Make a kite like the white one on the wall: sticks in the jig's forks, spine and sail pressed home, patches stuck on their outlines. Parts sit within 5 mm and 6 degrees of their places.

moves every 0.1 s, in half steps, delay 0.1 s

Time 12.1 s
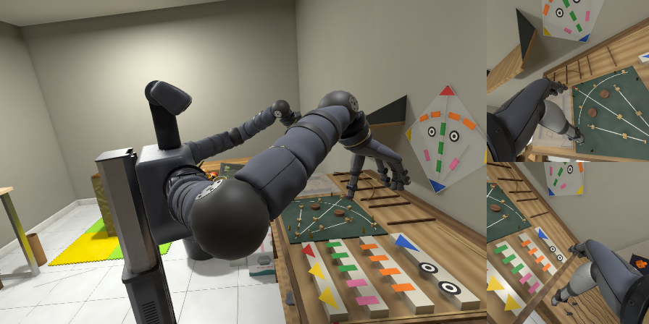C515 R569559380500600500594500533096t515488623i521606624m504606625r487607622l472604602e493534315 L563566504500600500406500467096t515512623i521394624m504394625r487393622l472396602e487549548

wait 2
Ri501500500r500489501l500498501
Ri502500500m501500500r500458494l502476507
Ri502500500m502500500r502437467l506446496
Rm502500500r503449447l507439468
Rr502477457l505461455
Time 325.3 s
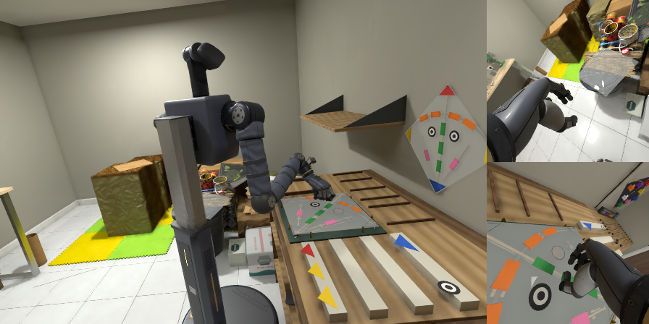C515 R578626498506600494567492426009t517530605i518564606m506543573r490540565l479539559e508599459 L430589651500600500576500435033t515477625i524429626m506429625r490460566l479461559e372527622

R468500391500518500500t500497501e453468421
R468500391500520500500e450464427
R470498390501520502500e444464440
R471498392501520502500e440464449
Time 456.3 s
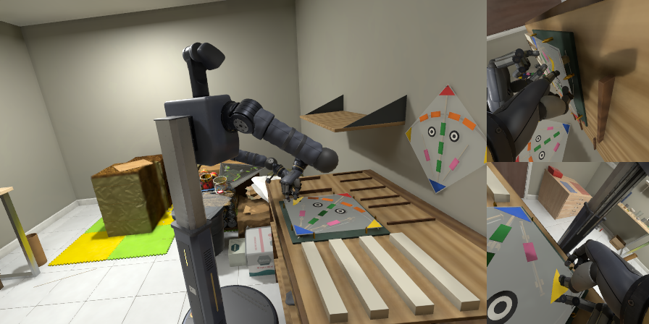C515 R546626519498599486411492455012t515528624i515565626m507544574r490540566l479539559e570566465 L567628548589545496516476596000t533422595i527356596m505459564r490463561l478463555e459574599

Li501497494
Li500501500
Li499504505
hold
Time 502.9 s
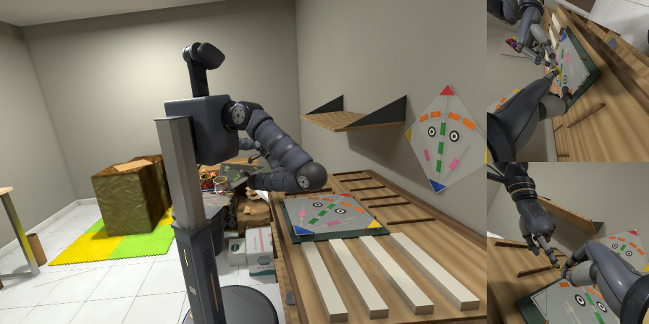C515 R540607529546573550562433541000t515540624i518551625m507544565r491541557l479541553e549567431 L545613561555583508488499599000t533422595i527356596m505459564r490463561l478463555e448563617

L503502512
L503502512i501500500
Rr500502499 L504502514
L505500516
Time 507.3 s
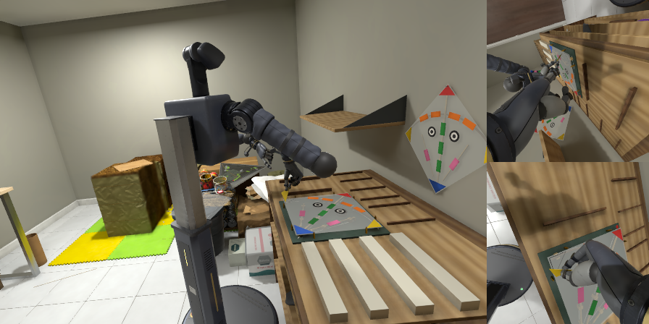C515 R544619531463586465573550547000t516540624i518551625m507545563r490543556l478542551e566568458 L539599601589545496517477596000t533422595i527357597m505459564r490463561l478463555e424563623

R503516501
R504512502498500501500
R506512506
R508514509
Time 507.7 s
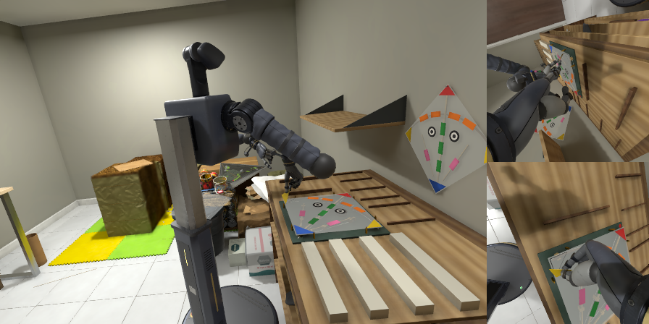C515 R545622532462585464573552545000t516540624i518551625m507545563r490543556l478542551e565569459 L539599601589545496517477596000t533422595i527357597m505459564r490463561l478463555e424563623

R508512509502500499500
R507510508503500498500
R505510504504500495500
R504508502504500495500
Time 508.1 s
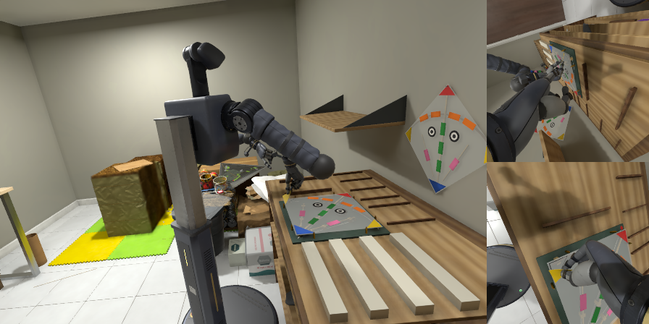C515 R546624534463586465573550546000t516540624i518551625m507545563r490543556l478542551e565570460 L539599601589545496517477596000t533422595i527357597m505459564r490463561l478463555e424563623

R501504502
hold
hold
R503504501503500498500
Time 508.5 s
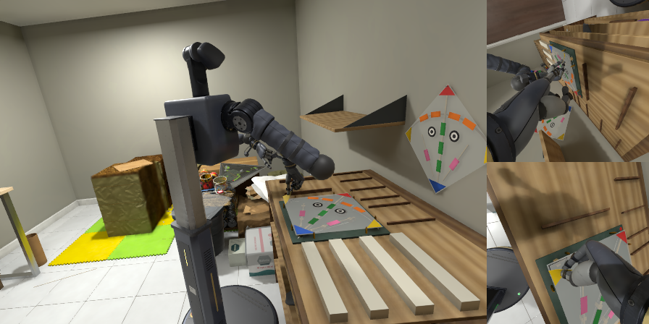C515 R546625534464587466574548547000t516540624i518551625m507545563r490543556l478542551e564570460 L539599601589545496517477596000t533422595i527357597m505459564r490463561l478463555e424563623

R505508504507502496500
R503512505509502492500
R502512503510500489500
R500510500514500485500
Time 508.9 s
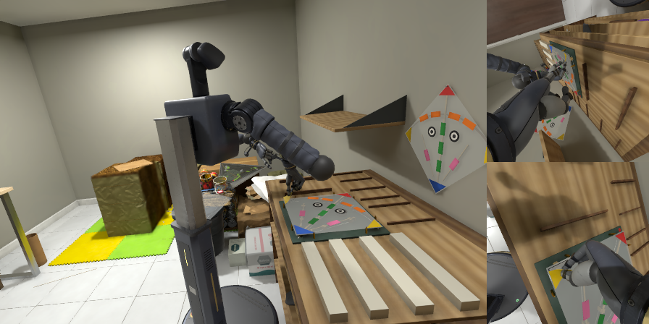C515 R547627535468590471576543549000t516540624i518551625m507545563r490543556l478542551e564570458 L539599601589545496517477596000t533422595i527357597m505459564r490463561l478463555e424563623

R498508497518500483500
R495506496520500479500
R495506496524500477500
R494506494524500477500
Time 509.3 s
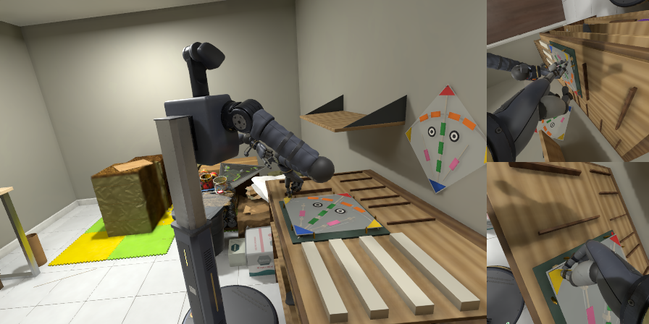C515 R547629535483597486581522554000t516540624i518551625m507545563r490543556l478542551e561570451 L539599601589545496517477596000t533422595i527357597m505459564r490463561l478463555e424563623

R494504494522500478500
R496502498515500486500
hold
hold
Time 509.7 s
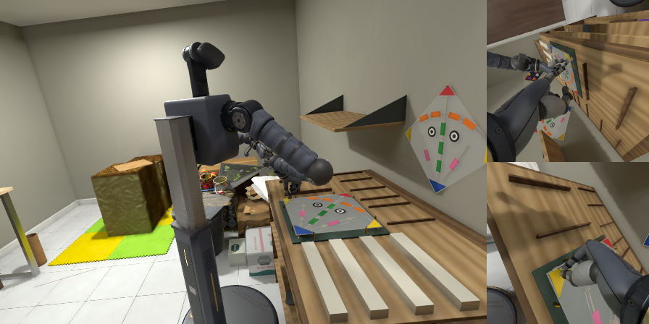C515 R547630535493600496583508555000t516540624i518551625m507545563r490543556l478542551e559570447 L539599601589545496517477596000t533422595i527357597m505459564r490463561l478463555e424563623

R500500500
R500500500501500497500t502507498i500491497
R499500498505500492500t502505499i500493498m500500501r500500501
R495502496511500487500t501504499i500495498m500500502r500499502l500499501
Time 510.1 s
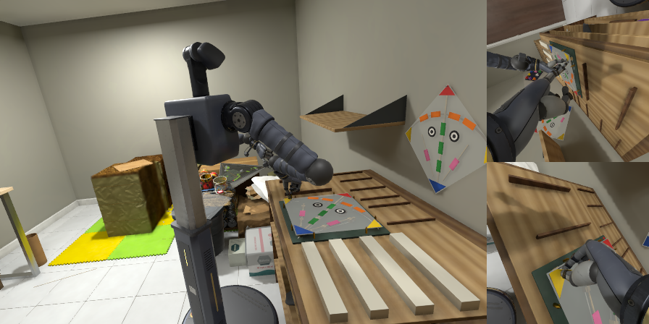C515 R547630535495600497583506555000t515540624i517551625m507545563r490543556l478542551e559570447 L539599601589545496517477596000t533422595i527357597m505459564r490463561l478463555e424563623

R495502496514500485500t501504499i500497499m500499503r500499503l501499502
R495502496513500487500m500499504r500499503l501499503e493500488
R496502498510500489500t501504499i500498500m500499504r500499503l501499503
R499502498508500490500r500499503l500499503
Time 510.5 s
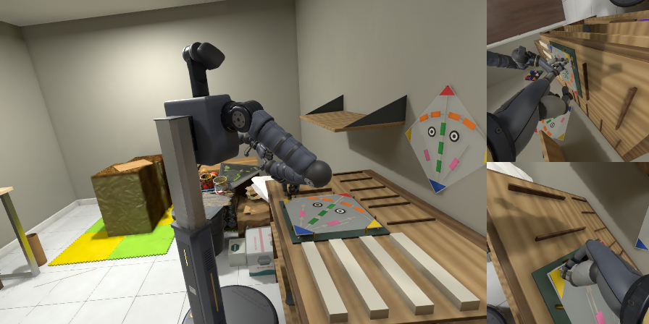C515 R547630534504600506583493555000t515539625i517550625m507544567r490542559l479540554e557571444 L539599601589545496517477596000t533422595i527357597m505459564r490463561l478463555e424563623

Ri500498499m500500502
Rt501503499m500500502r500500502l500500502
Rr500500502
R500500500m500500502
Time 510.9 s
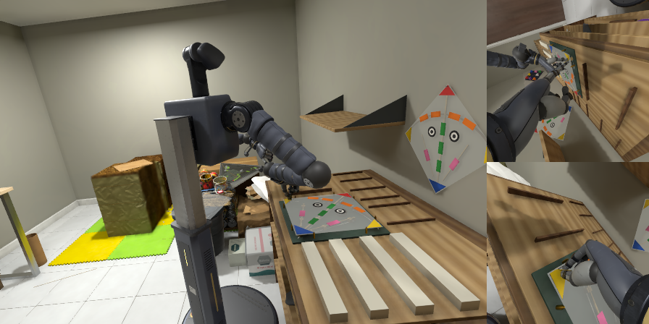C515 R546631534507599509583489555000t515539625i517552625m507543570r490541562l478539557e556571443 L539599601589545496517477596000t533422595i527357597m505459564r490463561l478463555e424563623

Rt500502499
R500502500500498500500
R500504500500496500500
R500504500
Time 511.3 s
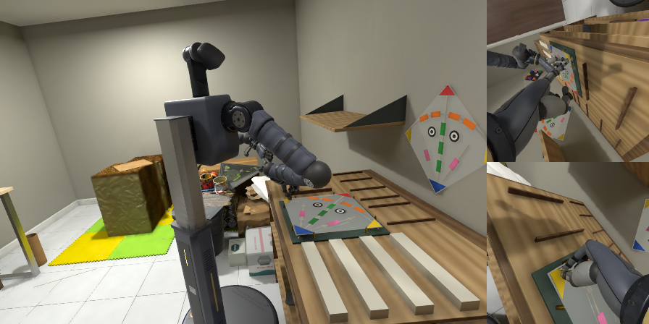C515 R547631534507599509582489556000t515539624i517552625m507543571r490541563l478540557e556571443 L539599601589545496517477596000t533422595i527357597m505459564r490463561l478463555e424563623

R500506500l500500501
R500506500t500502500
R500506500
hold
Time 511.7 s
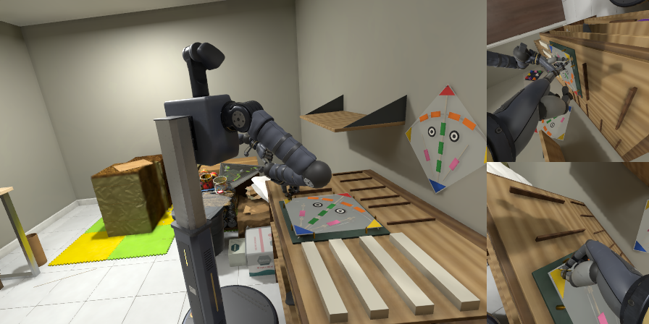C515 R546631534507599509582489557000t515540624i516552626m507544572r490541563l478540558e556570443 L539599601589545496517477596000t533422595i527357597m505459564r490463561l478463555e424563623

hold
hold
R502506499504500495500t500501500i500498500
R502504499510500489500t500500499i500499500
R502504499512500486500t500499500i500502500 L500500500
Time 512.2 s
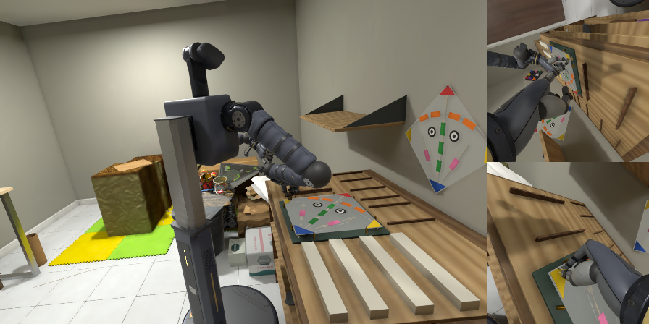C515 R546631534509599511581486556000t515540625i516552626m507544572r490541563l478540558e555571442 L539599601589545496517477596000t533422595i527357597m505459564r490463561l478463555e424563623

R505504501514500485500t500497500i500503500
R507502500514500485500t500496500i499506500
R508502502513500487500t500492500i498511499m500500501r500500501
R509500504510500489500t500485500i498519498m500500502l500500501
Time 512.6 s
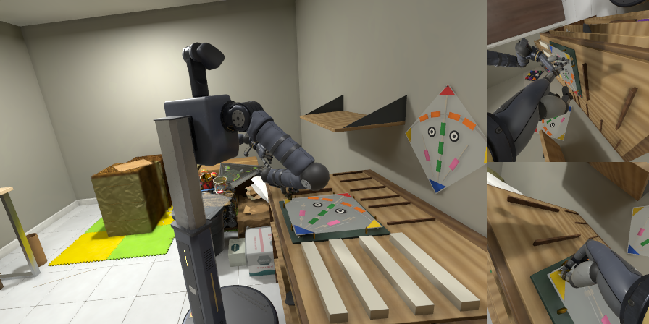C515 R547631535518596520579474555000t515537624i517552626m507544572r490541563l478540558e553571440 L539598601589545496517477596000t533422595i527357597m505459564r490463561l478463555e424563623

R512498505t500483500i498523496r500500502
R512498505502500496500t500480502i498524498
R504502502t500490501i500505501r500499501
Ri500495503m499500501l501499501
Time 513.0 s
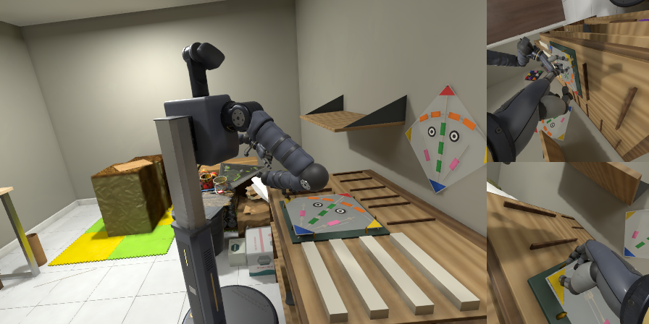C515 R549630536522594524578468554020t516525623i514577623m507543573r490541565l478540559e553571440 L539599601589545496517477596000t533422595i527357597m505459564r490463561l478463555e424563623

Ri501491502
Rm500500501
Ri500497500
hold
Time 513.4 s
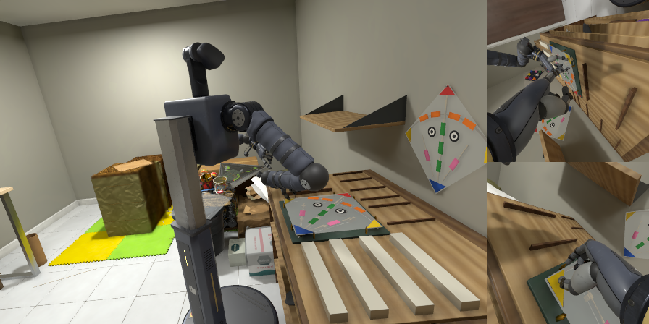C515 R549630536523594525578467554017t515525623i515569625m506543574r490540566l479539560e553571440 L539599601589545496516477596000t533422595i527357597m505459564r490463561l478463555e424563623

Rt499495502
hold
R500502500
R500498500t499495501
R500494500
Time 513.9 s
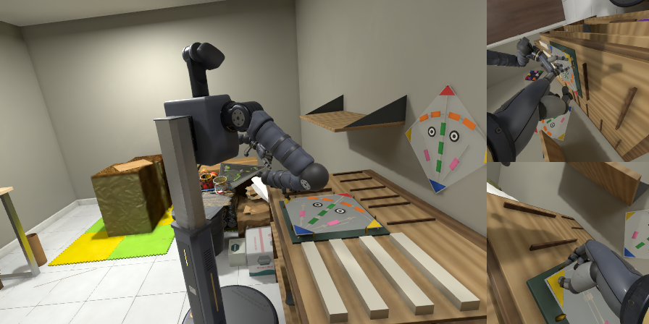C515 R549630536522594524578468554017t515524625i515568625m507543574r490540566l479539560e553571440 L539599601589545496516477596000t533422595i527357597m505459564r490463561l478463555e424563623

R503492501
R509492507t500501500
R513494511t500505499
R517496513
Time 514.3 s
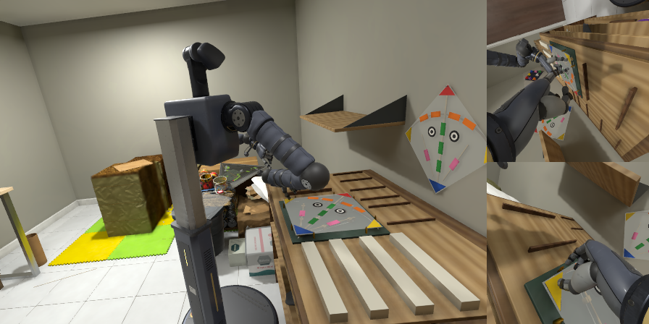C515 R551628537522594524578468554019t515522625i515568625m507543574r490540566l479539560e553571440 L539598601589545496517477596000t533422595i527357597m505459564r490463561l478463555e424563623

R516500511
R510500506
hold
R500500500
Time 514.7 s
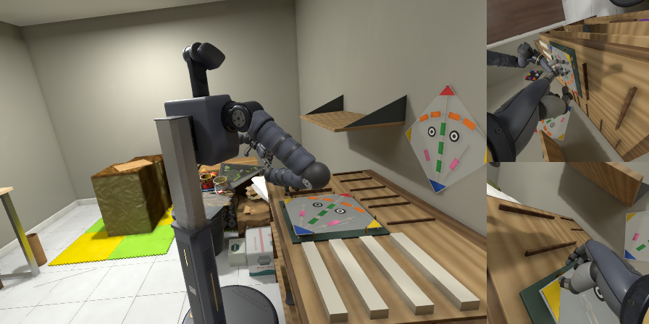C515 R553628538522594524578468554016t515525624i515568625m507543574r490540566l479539560e554571441 L539599601589545496517477596000t533422595i527357597m505459564r490463561l478463555e424563623

hold
hold
R500506500
R500512500e502502503
R497514499e500502504
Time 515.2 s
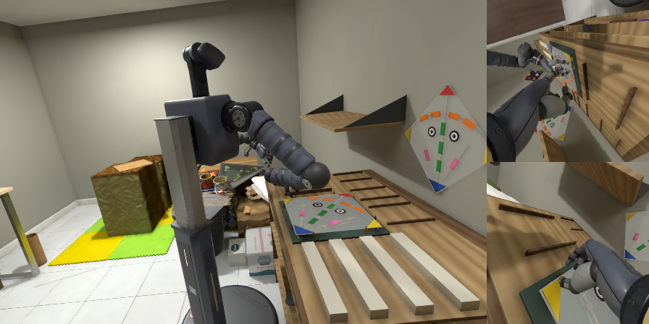C515 R553629538522594524578468554016t515525624i515568625m507543574r490540566l479539560e554571441 L539599601589545496517477596000t533422595i527357597m505459564r490463561l478463555e424563623

R500510500e499502503
hold
hold
Rt501498501
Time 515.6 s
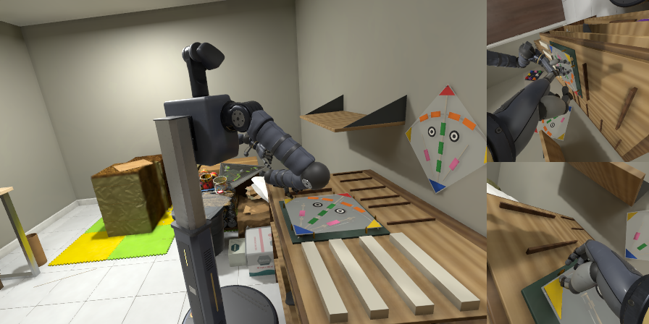C515 R553630538522594524578468554014t515527624i515568625m507543574r490540566l479539560e554571442 L539599601589545496516477596000t533422595i527357597m505459564r490463561l478463555e424563623

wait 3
R501500502t501497501
R501496502
R500490500
R494488494t500498500
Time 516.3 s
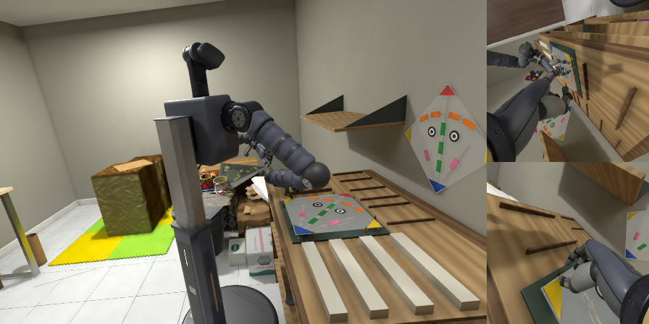C515 R553630538522594524578468554015t515526625i515568625m507543574r490540566l479539560e554571442 L539599601589545496517477596000t533422595i527357597m505459564r490463561l478463555e424563623

R485488483t499500500
R477494472t499501499
R474500467
R476506470
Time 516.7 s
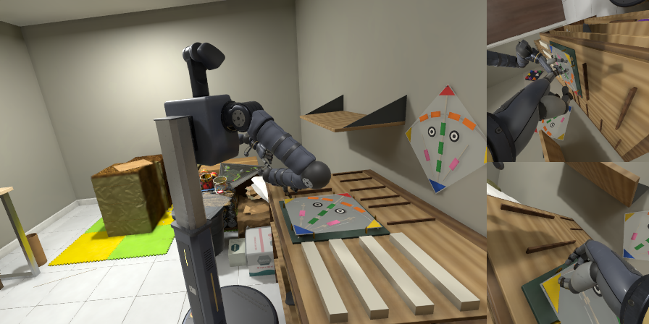C515 R550628535522594524578468554016t515525625i515568625m507543574r490540566l479539560e554569439 L539599601589545496517477596000t533422595i527357597m505459564r490463561l478463555e424563623

R484510481
R493512492
R498512501
R498510501
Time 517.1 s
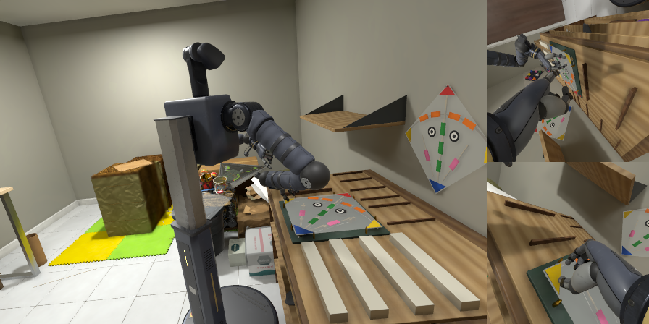C515 R547629531523594524578467554015t515526624i515568625m507543574r490540566l479539560e552569437 L539599601589545496517477596000t533422595i527357597m505459564r490463561l478463555e424563623

R500506500
Rt501499501
hold
hold
Rt501497501
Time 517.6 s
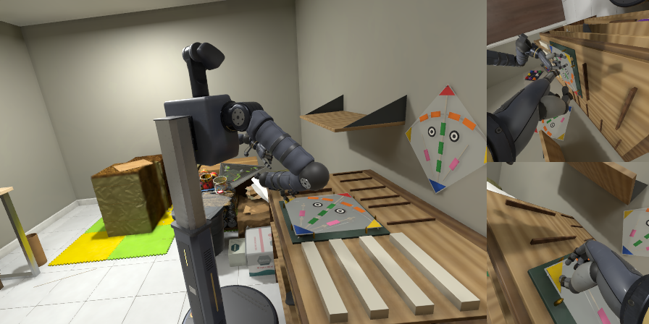C515 R546630531522594524578468554013t515527624i515568625m507543574r490540566l479539560e552569437 L539599601589545496517477596000t533422595i527357597m505459564r490463561l478463555e424563623

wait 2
Rt501496501 Lt500506508i499504505m500501504
Lt498530525i499511512m500501522
Lt491559531i498526521m500474552r500499503l500499501
Rt501496501 Lt485572521i498528520m501441555l501499502
Lt485561505m501442536l501499502
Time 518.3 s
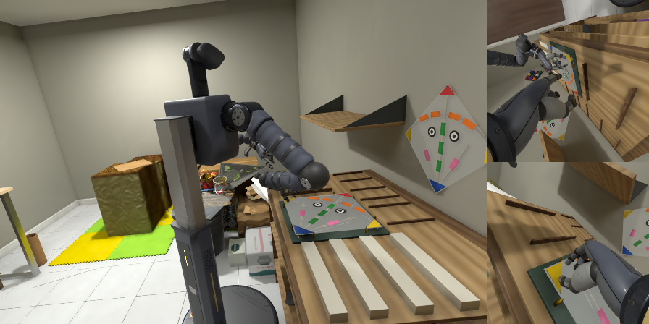C515 R546630531522594524578468554014t515527624i515568625m507543574r490540566l479539560e552569437 L539599601589545496517477596020t531449619i526369610m505460590r490463562l478463556e424563623

Rt501495501 Lt490537496i499514507m501458510r500499501
Lt495517496m500481499r500499501l500499501
Lm500491499r500499501
Lr500499501l501499501
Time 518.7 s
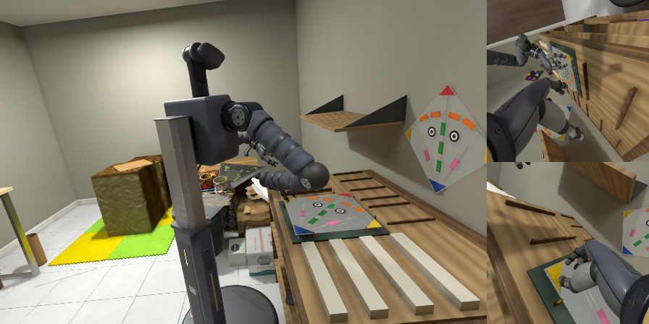C515 R546630531522594524578468554014t515527624i515568625m507543574r490540566l479539560e552569437 L539599601589545496517477596096t516511623i524393624m506396625r490461565l478462558e424563623

Rt501495501 Lr500499501l501500501
Rt501494501 Lt500494501i500503501m500503500r500499501l500500501
R500500500 L503504485494496506500t500484501i500511501m500511500e504494502
R500492500t501493501 L506508466487488513500t500484501i500511501m500512500
R508482490 L508510451482484517500t500487500i500512500m500512500
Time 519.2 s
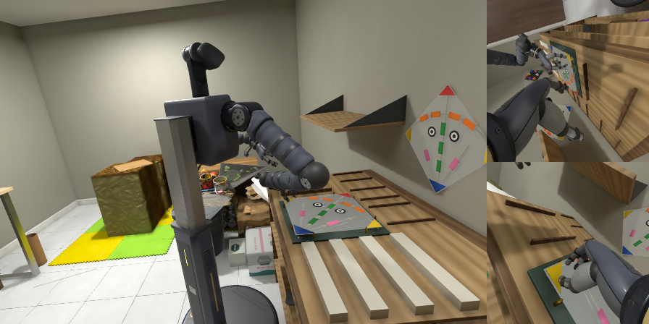C515 R546630531522594524578468554015t515525625i515568625m507543574r490540566l479539560e552569437 L539599600588547496516478596092t515505624i524399625m506398625r490460566l478461559e424563624

R519472482t500500499 L509512444479482519500t500487500i500511500m500512500
R534468471500508500500t499504499e528456484 L509512441478480522500t500485500i500512500m500512500
R545470462500518500500e526454485 L509512441476480523500t500484500i500511500m500512500
R554480457498530501500t499503500e516466488 L509514441475480521500t500488500i500511500m500512500
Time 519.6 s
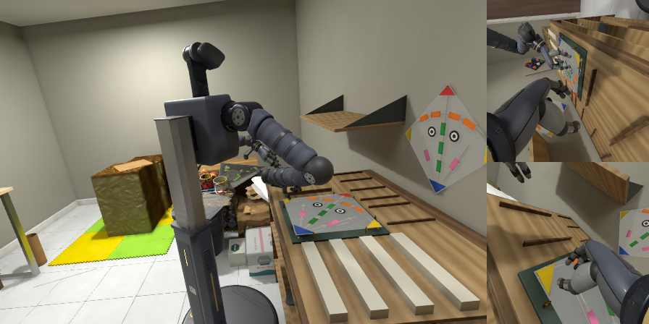C515 R550625527523594524579468552018t516522625i515568625m507543574r490540566l479539560e555563434 L540602589581558500505494600057t515487624i524414626m506414625r490460566l478461559e427563623

R559492454497542502500e508482493 L508514442477480520500t500491500i500512500m500512500
R559500451495548503500 L508514442478480522500t500492500i500512500m500512500
R560500453495548503500 L509512444478480522500t500492500i500513500m500512500
R562500452495548503500 L508514442475480521500t500495499i499504499m500503499
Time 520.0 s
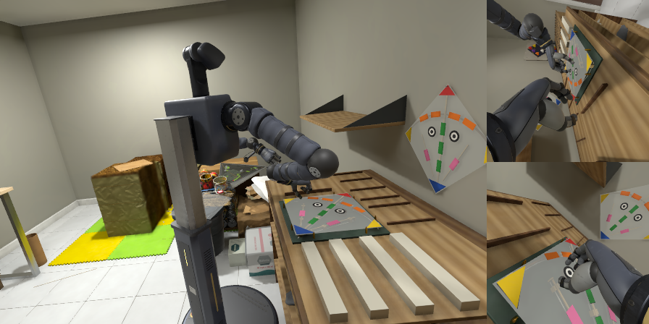C515 R562622517527595515591470529016t515525625i515568625m507543574r490540566l479539560e558558433 L542605576571571500489511599029t515473624i524429626m506429625r490460566l478461559e432564622

R563500454497550502500 L509514444475480521500t500501500i500503500m500502500e529504490
R563500454497550502500 L509514444478480522500t500497499i500504499m500503499
R561500455495548503500 L510514446478480522500t502482494i499512497m500511497r500499498l501499498
R562500452495548503500 L509514444477480520500t500498500i500503500m500503500r500499500l501500500
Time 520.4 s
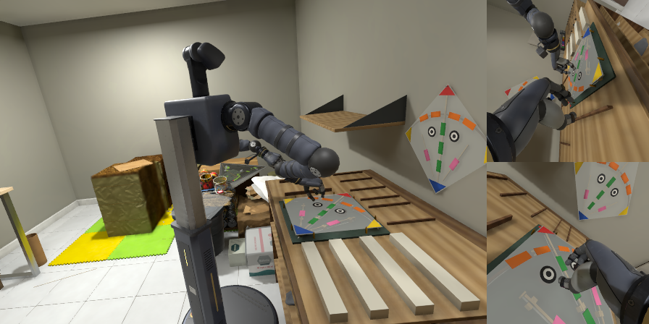C515 R576622507528596503596473495016t515525625i515568625m507543574r490540566l479539560e559557433 L543609564559581497472524593019t515470624i524436625m506435625r490460566l478461559e439565619

R561502455497548502500 L509514444475480521500t501491498i499504499m500504499r500500499l501500500
R554508461497538502500e507500508 L509514444475480521500t499509503i501496502m500497502r500500501l500500501
R543516470497526502500e507500508 L510516446478482522500l500500501
R528522481498516501500 L509516448479482519500r500500501
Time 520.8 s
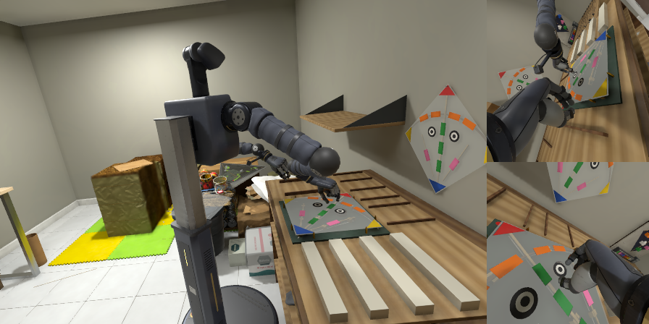C515 R589624496524597491589474463016t515525625i515568625m507543574r490540566l479539560e560557434 L545613550544589489453534581007t516463623i523441625m506440624r490460565l479461559e445570613

R517524490 L510516450482484517500
R507518496 L510518457485486514500
L510520462488488512500
L510522469491492508500
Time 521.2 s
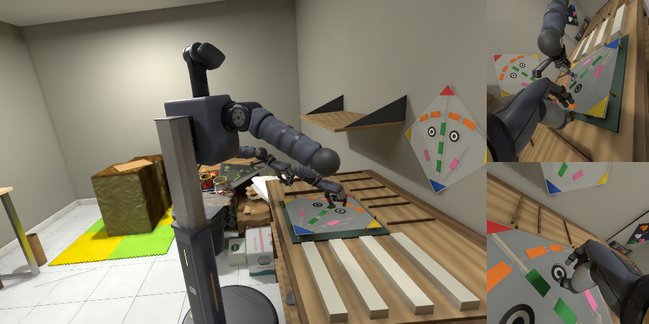C515 R593628494523597489587475459016t515525625i515568625m507543574r490540566l479539560e560558434 L547616541536592482441537572014t515468624i524439626m506439625r490460566l479461560e448575607

L510520473492494507500
L509522476494494506500
L510520478496496505500
L508520479496496505500
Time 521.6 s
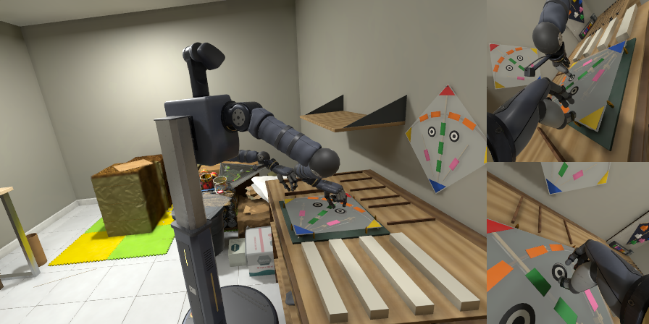C515 R593628494523597489587474459016t515525625i515568625m507543574r490540566l479539560e559558434 L549621534531593478435537566014t515468624i524439626m506439625r490460566l479461560e451579600

L508520479496496505500
L508520479495496503500
L508520479495496503500
L505514485
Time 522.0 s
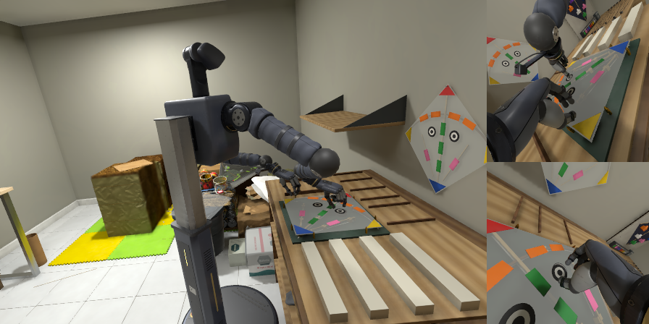C515 R593628494523597489588474459016t515525625i515568625m507543574r490540566l479539560e559558434 L551626529529593476432537563014t515468624i524439626m506439625r490460566l479461560e453581595

hold
hold
hold
hold
R500502500 L500508500
